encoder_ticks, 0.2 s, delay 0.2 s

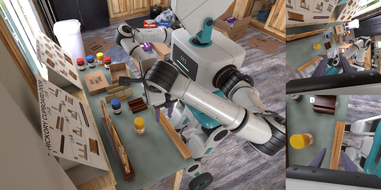R joints 106 0 -112 119 -86 63 24, 254 32 880, 0 1 -100, -100 -2 0, 61. L joints 122 55 -89 92 -33 87 -139, 398 134 1245, -11 -70 -70, -11 -69 71, 48. Torso joints 367. Base. Camera 594 627 1705, -26 -68 -69, -92 39 -4
3257,2049,778,3408,1068,2766,2326,61,3432,2671,1031,3100,1675,3034,467,48,367,0,0,2048

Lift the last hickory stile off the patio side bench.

3237,2012,763,3410,1043,2758,2372,61,3431,2672,1031,3101,1675,3033,467,48,367,0,0,2048
